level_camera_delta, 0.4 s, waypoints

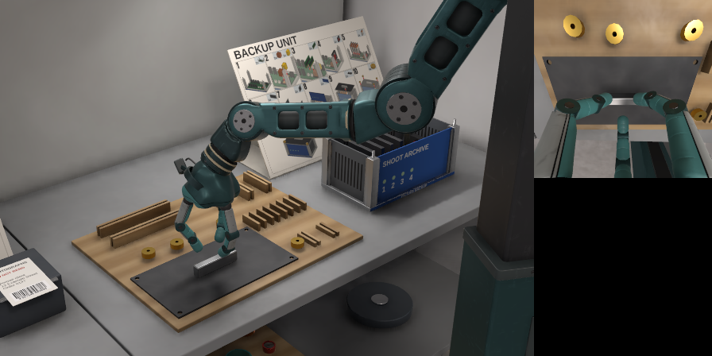R -100 752 1193, 0 100 0, 98 0 19, 37, tips 0 -27 152, 23 13 152, -23 13 152. Base. Camera 816, 0 46 89, 100 1 0

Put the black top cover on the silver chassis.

R499520499500500500499t500501500i499499500m501499500
